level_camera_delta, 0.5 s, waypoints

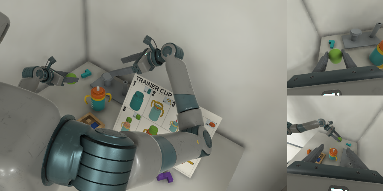R -25 681 867, -76 57 31, 38 1 92, 98. L -276 908 1030, 46 58 68, 83 0 -56, 55. Base. Camera 986, 8 69 72, 99 -12 0

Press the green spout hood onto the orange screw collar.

R500500500 L608390422493553509490 B500500500
